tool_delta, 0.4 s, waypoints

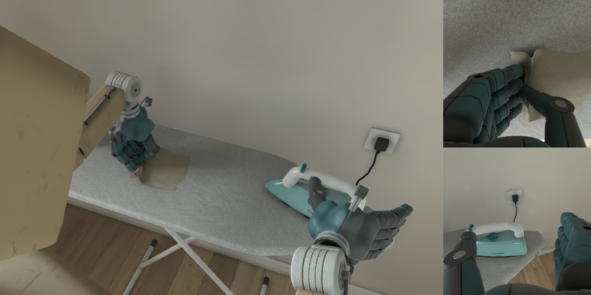R 306 621 467, 52 37 77, 81 5 -58, 156, tips 0 -97 180, 43 93 184, 14 93 184, -14 93 184, -43 93 184. L -247 798 784, 1 100 0, 95 -1 -33, 0, tips 0 15 177, 43 -1 182, 14 -1 182, -14 -1 182, -43 -1 182. Camera 1702, 2 69 72, 100 -2 0

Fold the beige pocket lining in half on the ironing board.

R500500500t500500500i500500500m500500500r500500500l500500500 L500510478500500500500t500491497i500504499m500504499r500504499l500504499
